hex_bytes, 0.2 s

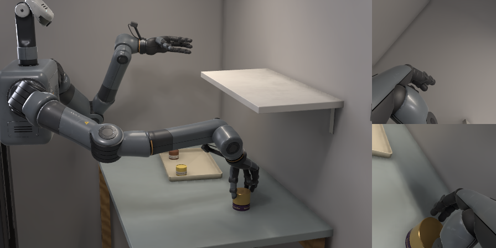R 181 694 1619, -1 100 0, 66 1 75, 64, tips 17 8 124, 27 89 125, 6 88 124, -13 40 67. L -21 301 2105, 82 11 -56, -57 5 -82, 96, tips 17 13 122, 29 -106 124, 6 -107 125, -18 -107 121. Camera 754, 0 28 96, 100 0 0

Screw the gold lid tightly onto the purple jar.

7FF7FE8008008008014DA8008008008008008008008008008008008008008018027FF800800000800800800800800800800800800800800800
